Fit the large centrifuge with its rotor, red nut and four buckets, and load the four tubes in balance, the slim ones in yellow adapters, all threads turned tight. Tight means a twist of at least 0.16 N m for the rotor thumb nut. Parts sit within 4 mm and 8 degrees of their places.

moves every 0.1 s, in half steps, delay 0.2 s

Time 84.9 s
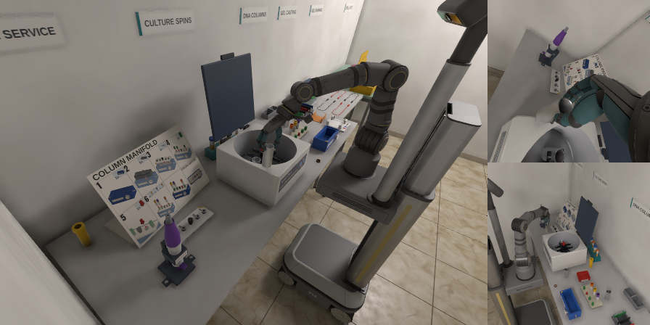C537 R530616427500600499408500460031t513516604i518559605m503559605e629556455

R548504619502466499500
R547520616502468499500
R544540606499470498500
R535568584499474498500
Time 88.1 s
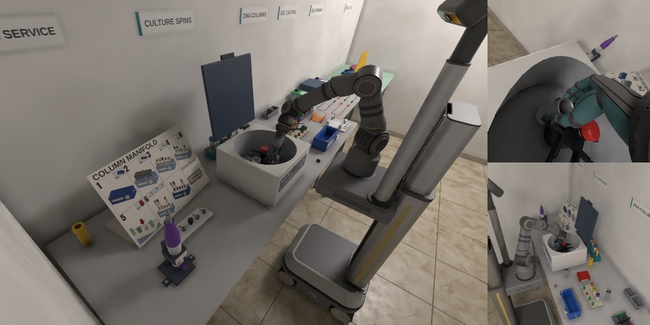C537 R546655464499600501447500415031t512516604i517558605m503560605e612562454

hold
hold
hold
Rt501509499i500495499m500497499
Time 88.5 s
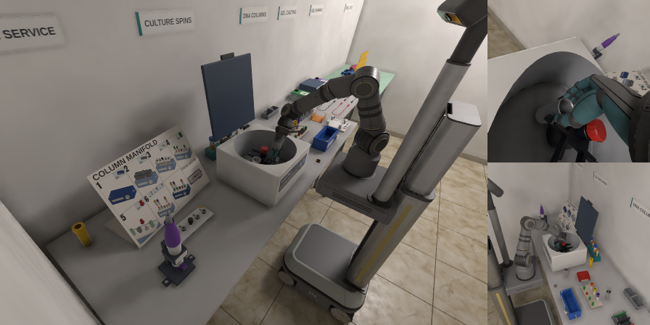C537 R546657464499600501447500415031t512516604i517558605m503560605e610563454

Rt501500500i500499500m500499500
Rt500499500i500501500m500501500
Rt500499500i500502500m500502500
Rt500498500i500503500m500503500
Rt500498500i500503500m500503500
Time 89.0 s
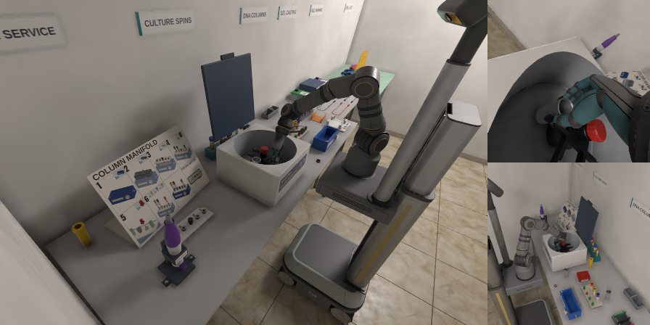C537 R546657464499600501447500415033t512514605i518559605m503560606e610563454

Rt500492500i500509500m500509500
Rt500494500i500509500
Rt500496500
hold
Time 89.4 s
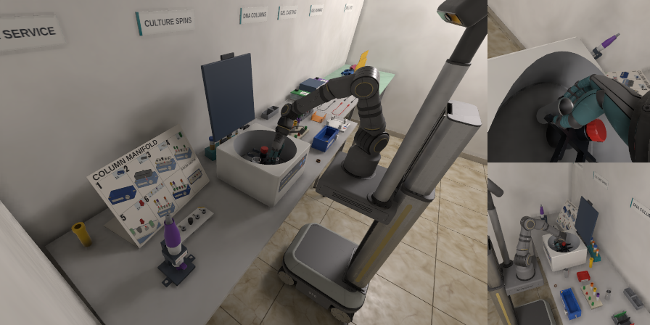C537 R546657464499600501447500415040t512511605i518563605m503564606e610563454

hold
hold
hold
hold
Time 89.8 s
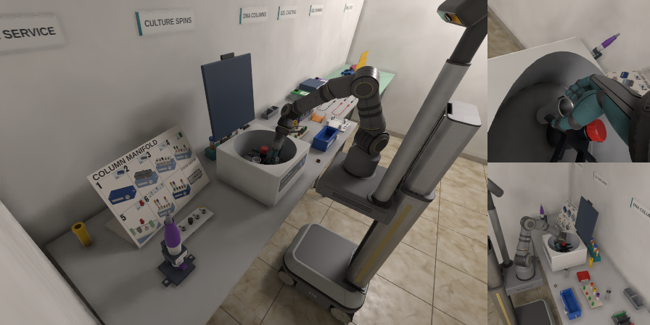C537 R546657464499600501447500415051t512507605i518570605m503571606e610563454

R501492502
R501478502e512494497
R501458504e525488499
R502436506e539482505
R507424525498506501500e549478517
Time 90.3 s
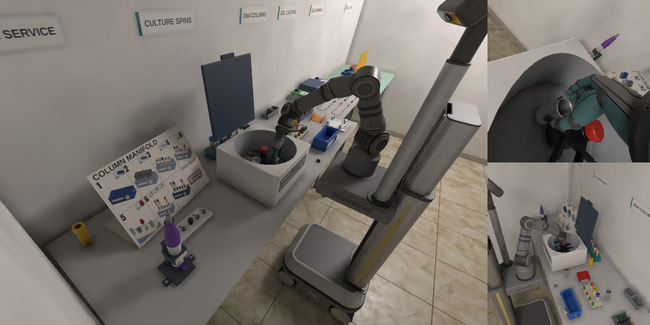C537 R546655464499600501447500415051t512507605i518570605m503571606e610563454

R516418554498516501500e553478524
R522434581498528501500
R526460595500538500500
R524484595500542500500
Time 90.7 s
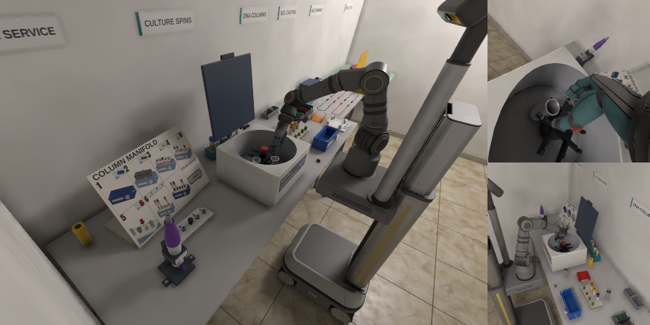C537 R547642470499600500442499418051t512507605i518570605m503571606e618559456

R524496589499546498500
R522500583499544498500
R521500579499546498500
R519500580502546499500
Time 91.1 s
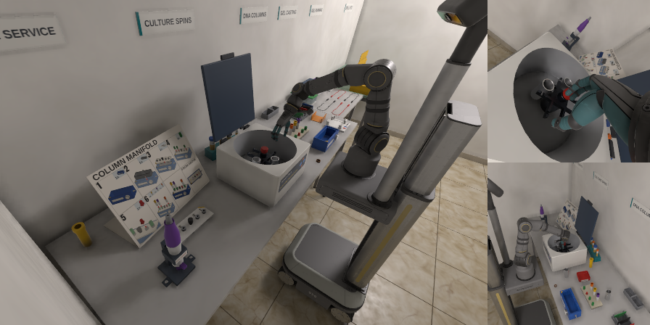C537 R552639486499600500424499436051t512507605i518570605m503571606e623558460

R519500578502546499500
R521500579500544500500
R521500579500544500500
R521500579500546500500
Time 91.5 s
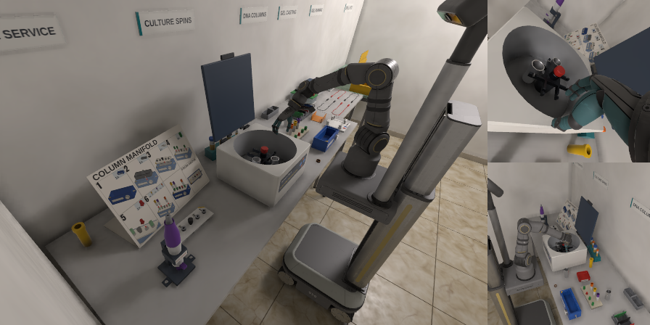C537 R555639499500600501409500459051t512507605i518570605m503571606e626557462

R519500580500546500500e485502500
R519500580500546500500e479504498
R521500579500544500500
R521500577502544499500
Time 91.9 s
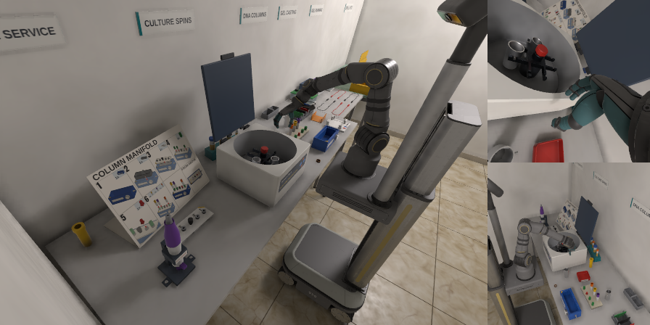C537 R559639513500600500401500485051t512507605i518570605m503571606e625557463

R521500579500546500500
R519500580500546500500
R519500580500546500500
R521500579502544499500
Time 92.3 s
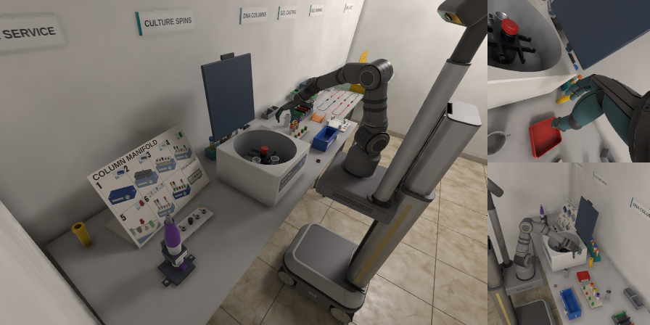C537 R562639527500600500401500513051t512507605i518570605m503571606e621558463

R521500579502544499500e456520507
R521500579500546500500
R521500577500546500500
R521500577500546500500
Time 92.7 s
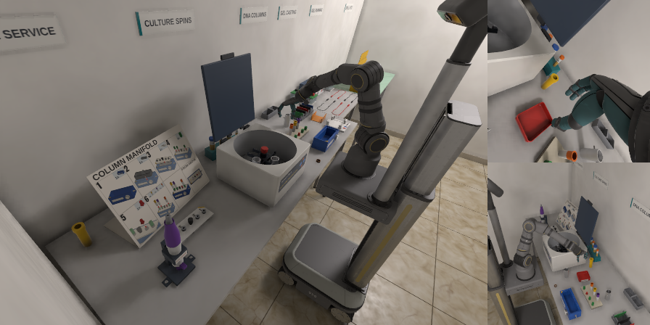C537 R566639540500600500408500539051t512507605i518570605m503571606e614561464

R521500579500544500500
R521502579500544500500
R519502580500544500500
R521500577502546499500
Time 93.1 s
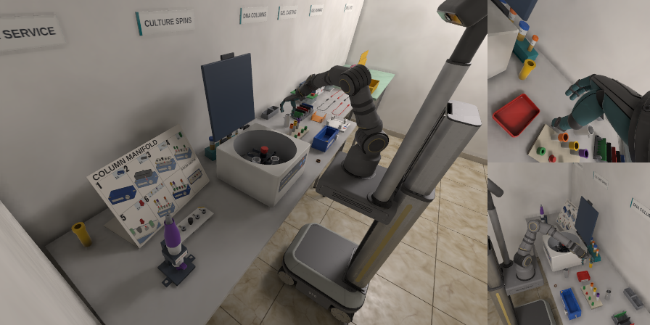C537 R569639552500600500420500560051t512507605i518570605m503571606e607565467

R521500577502546499500e452544529
R521500577502546499500
R519500578500546500500
R521500579500546500500
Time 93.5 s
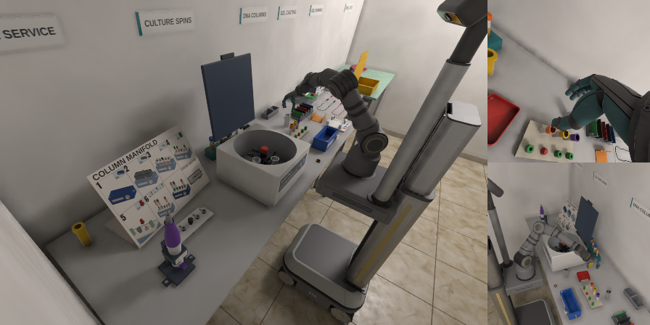C537 R573639566501600500440501580051t512507605i518570605m503571606e599572472

R521500579500546500500
R521500579502544499500
R521500577502544499500
R521502577502544501500
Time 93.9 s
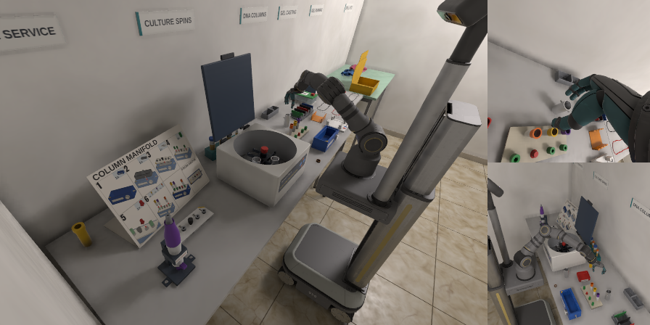C537 R577639581501600499467501595051t512507605i518570605m503571606e592581479

R521510577501546502500
R521522577501546502500
R519542580500546500500
R519566572502542499500
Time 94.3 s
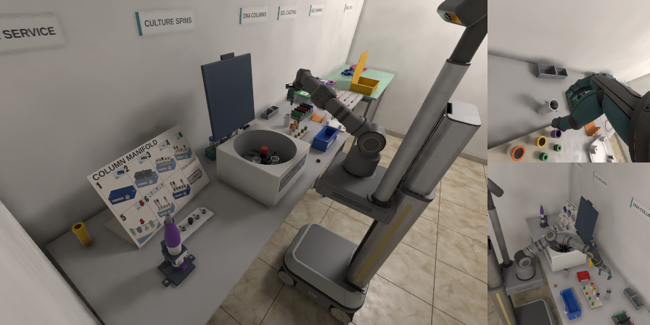C537 R581640595500600499494501600051t512507605i518570605m503571606e591591490

R515590558502534499500e519588559
R511594536502524501500
R503580518
R502552508
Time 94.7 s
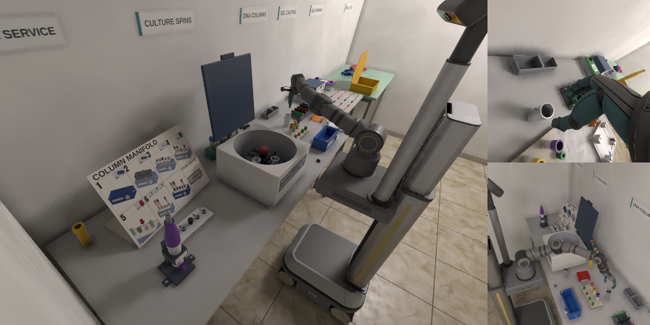C537 R584652607501600499518501598051t512507605i518570605m503571606e594605502

R501526502
R500508500500500500500
R500500500
hold
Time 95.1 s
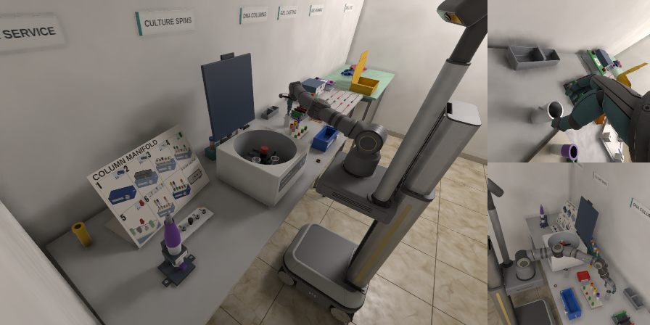C537 R584662608500600500522500598051t512507605i518570605m503571606e594612505

hold
R498518501t501502500i500499500m500499500
R498534501
R498544501
R500536500
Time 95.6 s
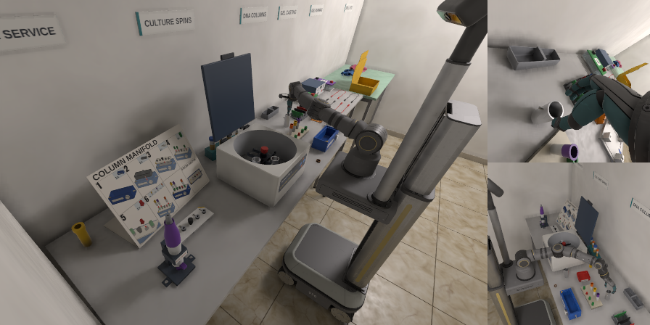C537 R584662608500600500522500598050t512507605i518570605m503571606e595612505

R500524500
hold
hold
hold
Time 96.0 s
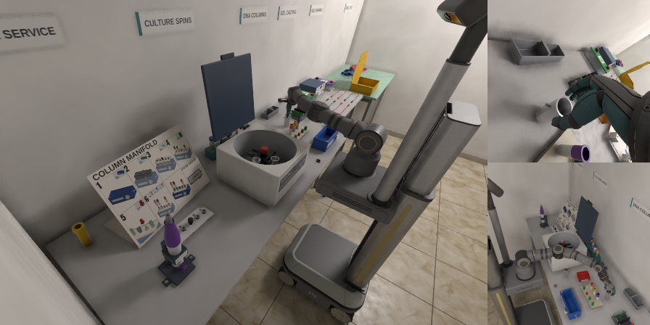C537 R584669608500600499522500598048t513509605i518570605m503570606e594615505

Rt500503500i500497500m500497500
Rt500505500i500495500m500495500
Ri500495500m500495500
Rt500504500i500495500m500494500
Rt500504500i500495500m500494500
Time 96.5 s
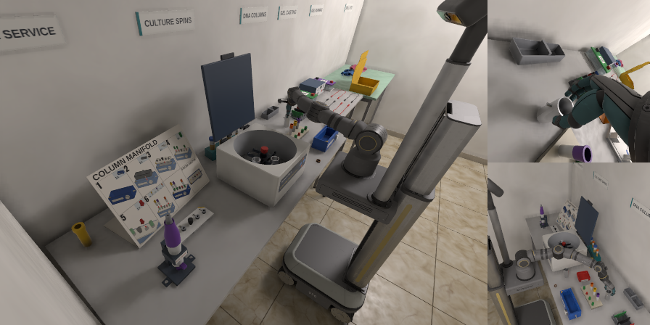C537 R584669608500600500522500598042t513512605i518566605m503567606e594616505

Rt500504500i500495500m500494500
Rt500504500i500496500m500494500
Rt500501500i500500501m500499499
Rt500507499i500497500m500498499
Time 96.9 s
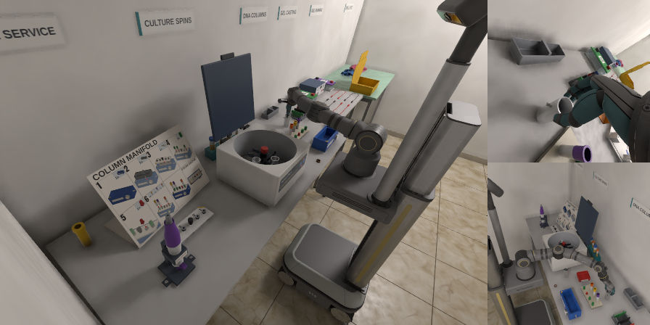C537 R584669608500600500522500598034t513515605i518561605m503561606e594616505

Rt500514497i500493498m501496498
R500496500t501517496i500490497m501494498
R500478500
R500454500t501517496i499489497m500492498
R500422500i499489498
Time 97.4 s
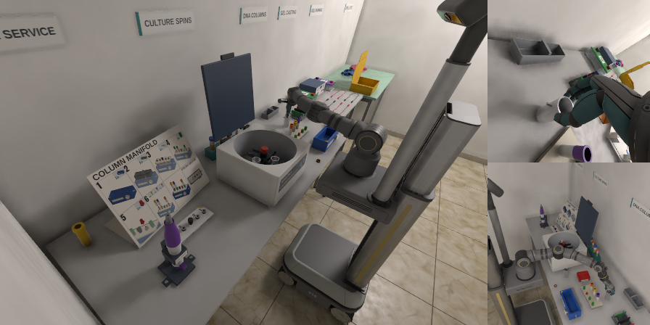C537 R584669608500600500522500598032t513516604i518561605m503561605e594616505

R499396498500498500500
R495380491500496500500
R489374478500492500500e499444482
R479382456500488500500e482442461
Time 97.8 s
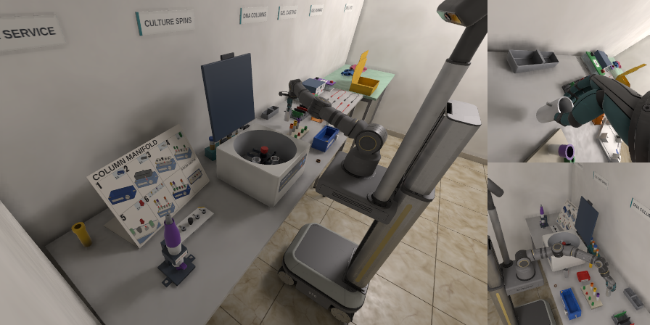C537 R583655608500600500521500598031t513517604i518560605m503560605e595610505

R469392436500484500500e470440440
R457414417500482500500
R450434402500480500500
R446454393498480501500
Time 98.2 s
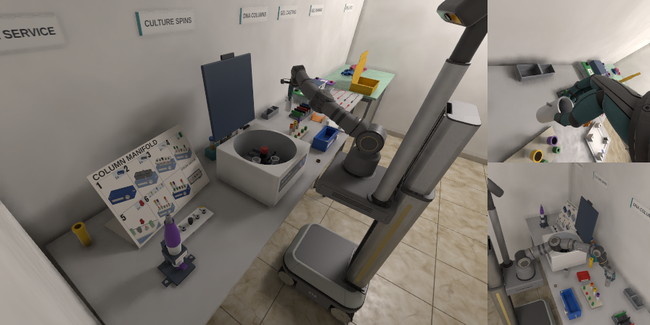C537 R580638602500600500515500599031t513517604i518560605m503560605e593600499

R444464387498480499500
R441470386498482499500e477468392
R441472384499482498500e483474392
R441472386500482500500e490478397
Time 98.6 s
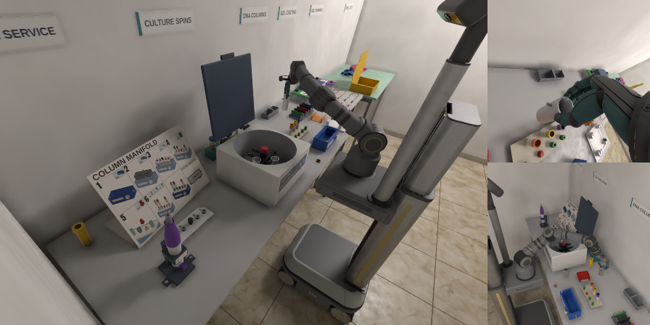C537 R570627582500600500502500600031t513517604i518560605m503560605e587590482

R441472386500480500500e500478402
R442472388498480501500e506482407
R442472388498482501500
R442472388498482501500
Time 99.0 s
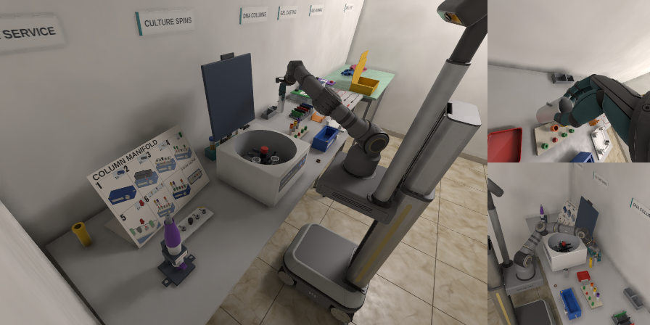C537 R559622562500600500490500600031t513517604i518560605m503560605e585586463

R441472386500482500500
R441470386499480498500
R441470386499480498500e521502429
R442472388498480499500e521506437
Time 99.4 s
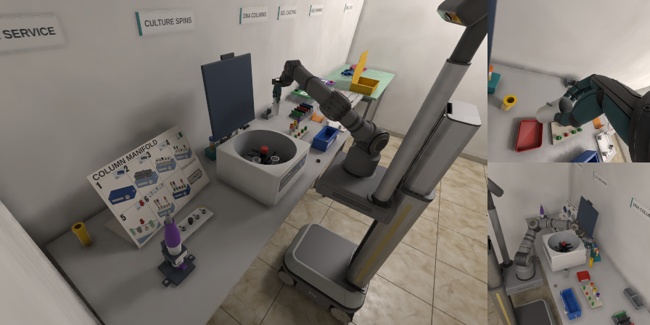C537 R549618541500600500479500598031t513517604i518560605m503560605e587583447

R442472388498480501500e520508442
R442472388498482501500
R442472388498482501500
R442474388500482500500
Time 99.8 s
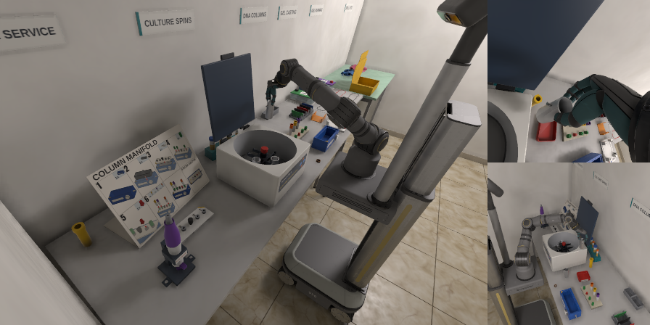C537 R539613521500600500467501594031t513517604i518560605m503560605e591584435

R442476388500480500500
R442492388500480500500
R444512394498480501500e512520463
R453552410498482501500
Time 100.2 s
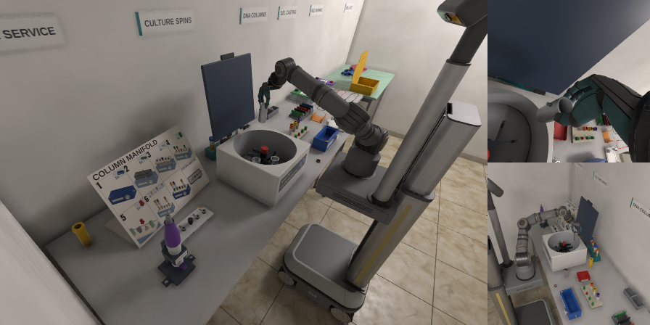C537 R528608501500600500457500590031t513517604i518560605m503560605e595585427

R465582431498484501500
R479608458498488501500
R490610480500492500500
R496596495
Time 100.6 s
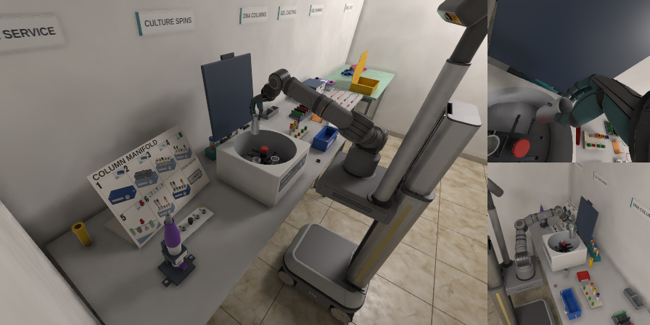C537 R520618486500600500447501585031t513517604i518560605m503560605e597589420

R500570500e498526486
R501538504
hold
R501502502
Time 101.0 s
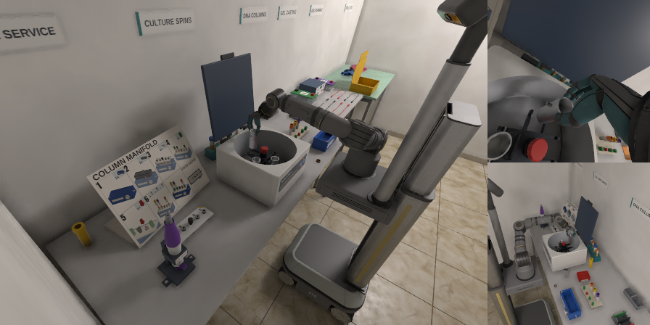C537 R520634484500600500445500584031t513517604i518560605m503560605e598594416

hold
hold
R502506501500498500500
R502514501
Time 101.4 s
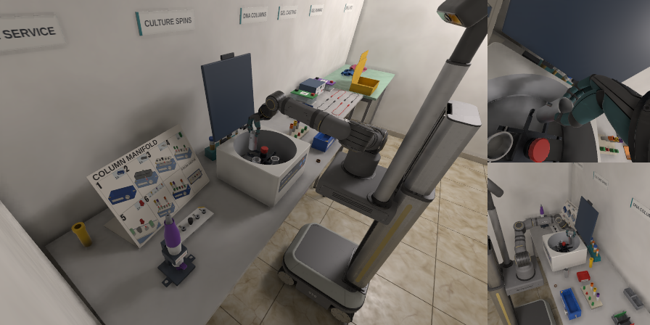C537 R520635484500600500445500584031t513517604i518560605m503560605e598595415

R502520501500496500500
R502522501502496499500
R502526501
R501530502
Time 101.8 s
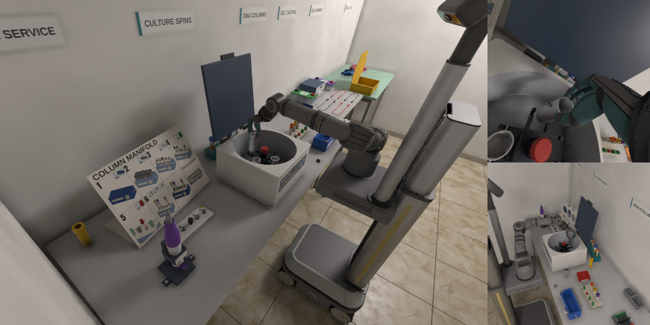C537 R520637484500600500444500583031t513517604i518560605m503560605e598595415

R501538502
R501548502
R501554502
R501554502e493520496
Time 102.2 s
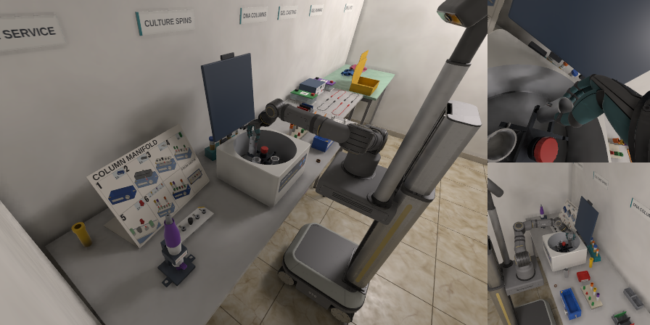C537 R520644484501600501443500582031t513517604i518560605m503560605e598596414

R501548502e493522496
R501542502
R501532502
R501524502
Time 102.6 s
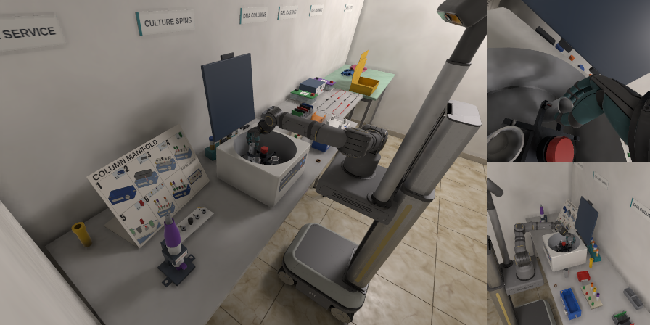C537 R520652484501600501443500582031t513517604i518560605m503560605e597600413

hold
hold
R501500502
hold
